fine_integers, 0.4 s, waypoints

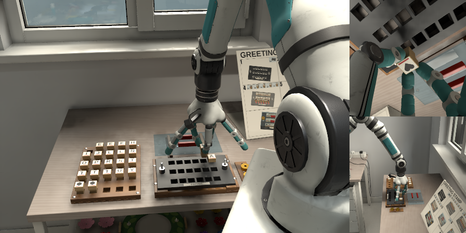R 348 -403 816, 0 0 -100, 49 -87 0, 23, tips 0 -19 147, 106 -34 135, 11 16 147, -11 16 147, -108 -34 134. Base. Camera 100 367 1350, 35 -80 -48, -92 -40 -1
34770,-40308,81560,-30395,-7867,-57,2262,0,-1902,14708,10557,-3426,13482,1129,1584,14689,-1116,1594,14680,-10754,-3446,13405,0,0,0

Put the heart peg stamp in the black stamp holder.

34753,-40310,80358,-30415,-7834,-72,777,0,-1668,14553,10529,-3426,13501,1066,1423,14521,-1110,1474,14582,-10713,-3497,13450,14,-1,-1
